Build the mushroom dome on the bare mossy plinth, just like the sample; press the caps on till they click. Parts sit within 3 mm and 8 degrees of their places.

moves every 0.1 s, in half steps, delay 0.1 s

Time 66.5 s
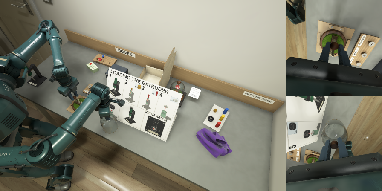C554 R452699365499600500513500401020e412650301 L394715408500600500545500589023e365643475

L500506500
L500506500
hold
hold
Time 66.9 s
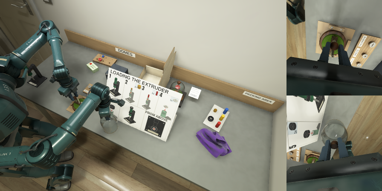C554 R452699365499600500513500401020e412650301 L394716408500600500545500589023e365643475

L500502500500500500510
hold
hold
hold
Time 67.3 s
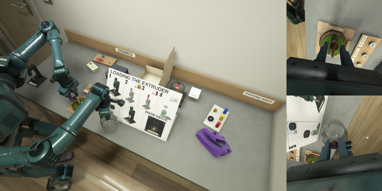C554 R452699365499600500513500401020e412650301 L394716408500600500545500589033e365643475

L500498500
L500490500
L500482500
L498482500
L498486500
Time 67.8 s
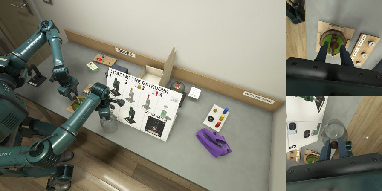C554 R452699365499600500513500401020e412650301 L394714408500600500545500589033e365643476

L500492500
L500496500
hold
hold
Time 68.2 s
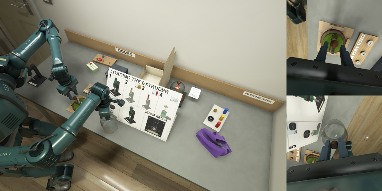C554 R452699365499600500513500401020e412650301 L394712408500600500545500589033e364642476

L500500500500500500467
hold
hold
hold
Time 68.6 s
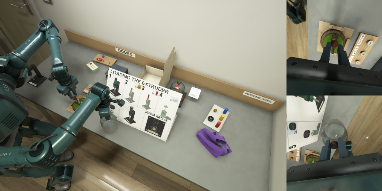C554 R452699365499600500513500401020e412650301 L394712408500600500545500589015e364642476

hold
hold
hold
L500506500
L500510502
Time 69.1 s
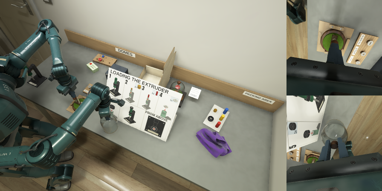C554 R452699365499600500513500401020e412650301 L394712408500600500545500589000e364642476

L500512502
L500514500e503498497
L498518500
L498522502
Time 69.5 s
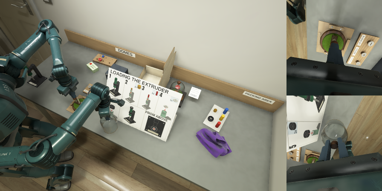C554 R452699365500600500513500401020e412650301 L394713408500600500545500589000e365642475

L500526502
L500530502
L498534502
L495536503
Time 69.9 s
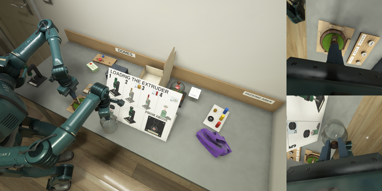C554 R452699364500600500513500401020e412650301 L394714408501600499545500589000e365642475

hold
hold
L495524503
L495512503
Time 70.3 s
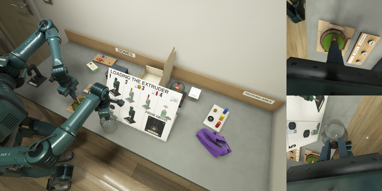C554 R452699364500600500513500401020e412650301 L394714407502600499545500589000e365642475

L497498503
L498488502
L500486500
hold
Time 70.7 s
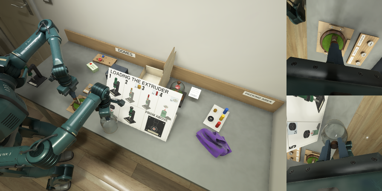C554 R452699365499600500513500401020e412650301 L393713408500600500545500589000e364642476

hold
hold
L499486504500500500529
L502472511500502500500
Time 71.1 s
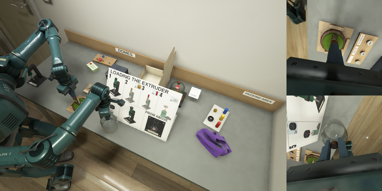C554 R452699365500600500513500401020e412650301 L394712408500600500545500589000e364641476

L509472535500510500500
L515482561502518500500
L519488582502524502500
L522492595502530502500e441520536
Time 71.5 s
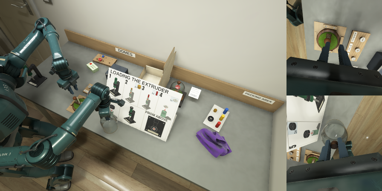C554 R452699365499600500513500401020e412650301 L395706415500600500552500586029e358642480

L525494602502534500500e442522532
L524496604502536500500e450520524
L523500601503538503500e459520520
L523500597504538501500
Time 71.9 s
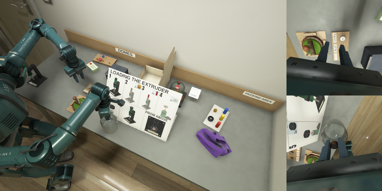C554 R452699365500600500513500401020e412650301 L400705438499600501571500570029e345647487

L524502595502536500500
L522502595502536500500
L522502593504538501500
L523504591504538501500
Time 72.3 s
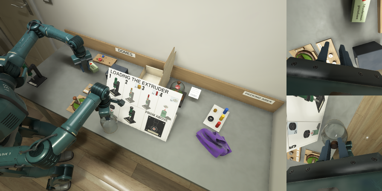C554 R452699365499600500513500401020e412650301 L405705457498600502586501551029e339651490

L524506593504538499500
L524508595504538499500e500500500
L524508595504538501500
L524508595502538500500
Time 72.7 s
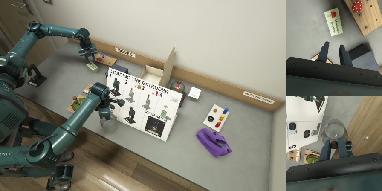C554 R452699365499600500513500401020e412650301 L411707480499600505598500521029e337653490

L525514600502536498500
L525518600504536499500
L524522595504534499500
L524526587502530498500
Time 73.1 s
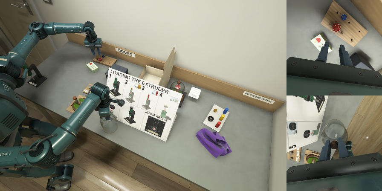C554 R452699365500600500513500401020e412650301 L416709502500600507600501493029e341654489

L520532568502524498500
L514536546502518498500
L509534525502510498500
L505528507
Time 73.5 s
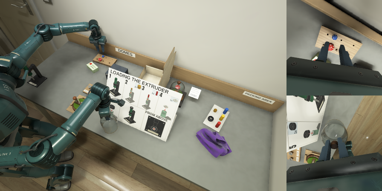C554 R452699365500600500513500401020e412650301 L420716518502600507597500475029e348656487

L502516500
hold
hold
hold
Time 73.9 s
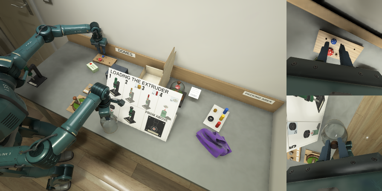C554 R452699365499600500513500401020e412650301 L420720519502600508596500474029e349657487

L500512500
L500526500
L500536500e502506498
L500538500e507504497
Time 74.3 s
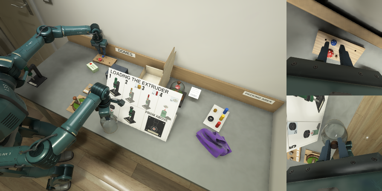C554 R452699365499600500513500401020e412650301 L420724519502600508597500474029e349658487

L500530500
L500522500
hold
L500502500
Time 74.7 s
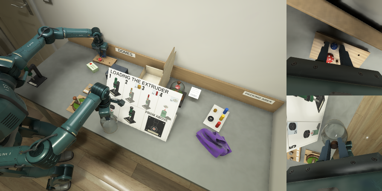C554 R452699365499600500513500401020e412650301 L420730519502600508597500474029e351660487

hold
hold
L500500500500500500471
hold
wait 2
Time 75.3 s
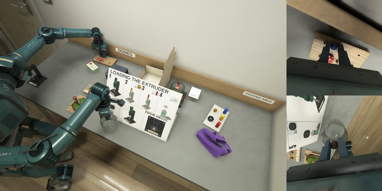C554 R452699365499600500513500401020e412650301 L420730519502600508597500474020e351660487

hold
hold
L500490500
L500474500
L499458496500498500500
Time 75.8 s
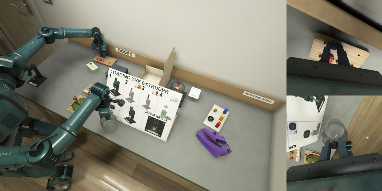C554 R452699365499600500513500401020e412650301 L420729519502600508596500474019e351659487

L496448489500496500500
L494448470500490500500
L492456445500482500500
L489464422500476502500
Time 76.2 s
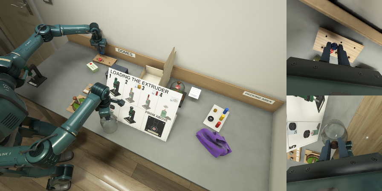C554 R452699365499600500513500401020e412650301 L420719516502600509597500478019e347656488

L488470407500470502500
L488476399498466500500
L486480397498464500500
L484484396498464502500e500488498
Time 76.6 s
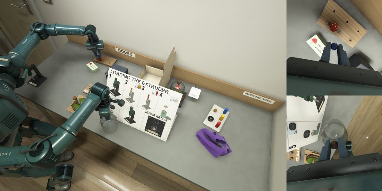C554 R452699365499600500513500401020e412650301 L417712496500600509600500499019e342654489

L486488398498464502500e507484495
L487490401500464500500e511486494
L487490401500464500500e518486492
L487490403498462502500
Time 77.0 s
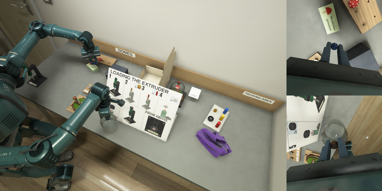C554 R452699365499600500513500401020e412650301 L414709474498600509596500527019e343651489

L487492403498462502500
L487494403498464500500
L487494401498464500500
L488496399500462500500e544476475
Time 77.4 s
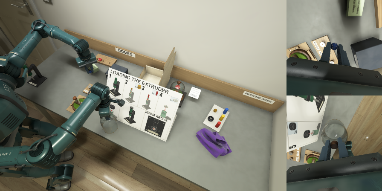C554 R452699365499600500513500401020e412650301 L411707452496600508585500552019e349648486

L486496397500462500500e548472470
L486496397498464500500e551476464
L487498395498466500500e554478459
L486502398500468502500e556478453
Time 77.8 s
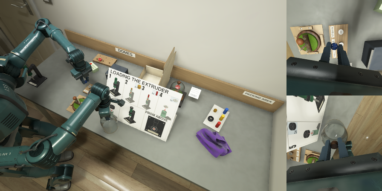C554 R452699365499600500513500401020e412650301 L408706429494600506568500574019e359643479

L486504405500470502500
L490506418498476500500
L492510435498482500500
L495516458498488500500
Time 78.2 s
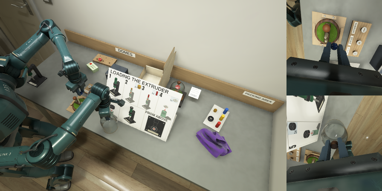C554 R452699365499600500513500401020e412650301 L405707408492600505550500587019e371639469

L498522481
L501520496
L500510502
hold
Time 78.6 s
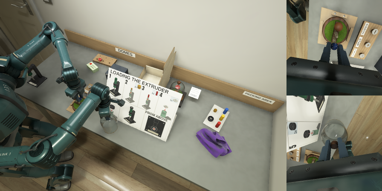C554 R452699365499600500513500401020e412650301 L405711402492600504545500589019e375640465

L500500500
hold
L500508502
L500522502
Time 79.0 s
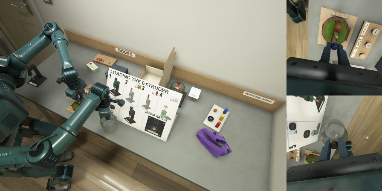C554 R452699365499600500513500401020e412650301 L405711402492600504545500589019e375640465

L498528502
L498526502
L500520502
hold
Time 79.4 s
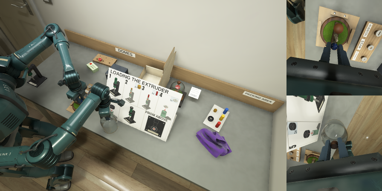C554 R452699365499600500513500401020e412650301 L404717403492600504545500589019e376642466

hold
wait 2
L498500500
L498504498
L500506498
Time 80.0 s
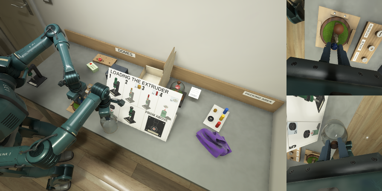C554 R452699365499600500513500401020e412650301 L404718403492600504545500589019e376643466

L500506500
L500506502
hold
hold
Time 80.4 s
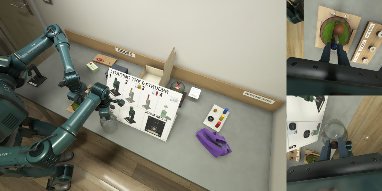C554 R452699365499600500513500401020e412650301 L404719403492600503545500589019e376644465

L500502500500500500510
hold
hold
hold
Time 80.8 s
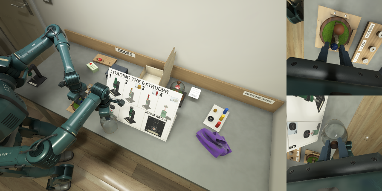C554 R452699365499600500513500401020e412650301 L404719403492600503545500589029e376644466

L500498500
L500490500
L500482500500500498500
L500480498496500491500e486484509
L498482498493500486500
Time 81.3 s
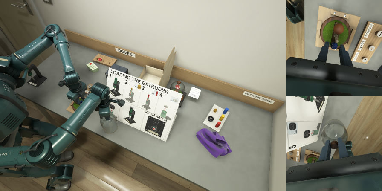C554 R452699365499600500513500401020e412650301 L404717403493600504545500589029e376643466

L498490500494500489500
hold
hold
hold
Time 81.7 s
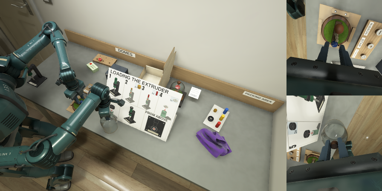C554 R452699365499600500513500401020e412650301 L404715402500600500545500589029e373641468

L500498500500500500471
hold
L500500500
hold
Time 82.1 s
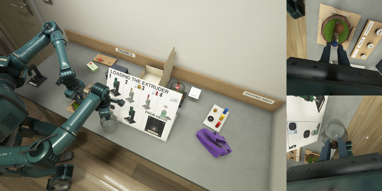C554 R452699365499600500513500401020e412650301 L404715402500600500545500589015e373641468

hold
hold
hold
L500504500
L502510500
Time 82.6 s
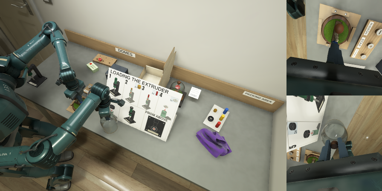C554 R452699365499600500513500401020e412650301 L404715402500600500545500589000e373641468

L502512500
L500512500
L498516502
L498522502
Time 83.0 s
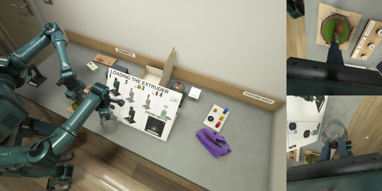C554 R452699365500600500513500401020e412650301 L404716402501600500545500589000e373642468

L500526502
L498530502
L498532502
L497536503
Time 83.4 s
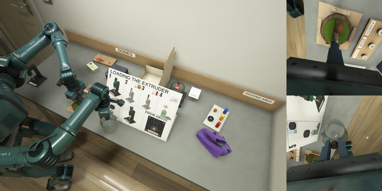C554 R452699365500600500513500401020e412650301 L405717402502600500545500589000e373642468

hold
L495534503
L495524503
L495510505
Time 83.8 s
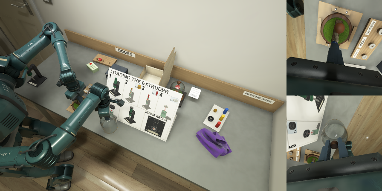C554 R452699365500600500513500401020e412650301 L405717402502600500545499589000e373642468

L495498503
L498486502
L500486500
hold
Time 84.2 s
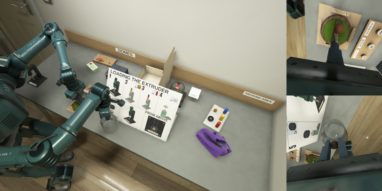C554 R452699365499600500513500401020e412650301 L404715402500600500545500589000e373642468

hold
hold
L498484500500500500540
L499468504500500500540
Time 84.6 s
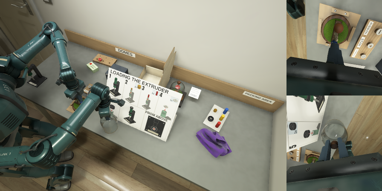C554 R452699365500600500513500401020e412650301 L404714402500600500545500589000e373642468

L502464517500500500540
L503468533500500500534
L506478557e460496532
L509486578
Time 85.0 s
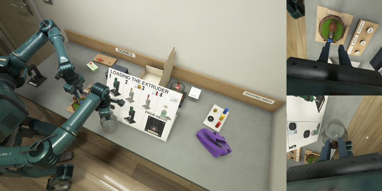C554 R452699365499600500513500401020e412650301 L405707408500600500545500589029e369640471

L510492594
L510496601
L510498603
L510498603
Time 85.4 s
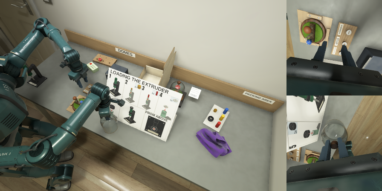C554 R452699365499600500513500401020e412650301 L407705426500600499545500589041e356643481

L512500603e450514524
L512502601e457514519
L512502601
L510504603
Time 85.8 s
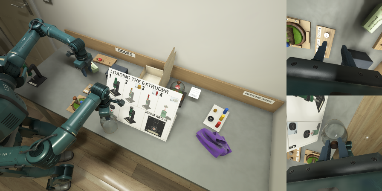C554 R452699365499600500513500401020e412650301 L410705452500600499545501589041e345648487

L510506603
L512508603
L512510601
L510510601
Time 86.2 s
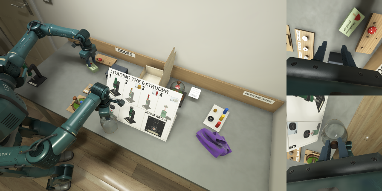C554 R452699365500600500513500401020e412650301 L412707475500600499545501589041e339652490

L510514601e504498499
L511518599
L512522593
L510528582
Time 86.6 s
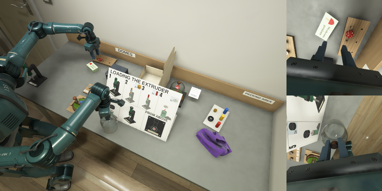C554 R452699365500600500513500401020e412650301 L414710497500600499545501589041e339653490

L509532561
L505536542
L503534521
L501526506
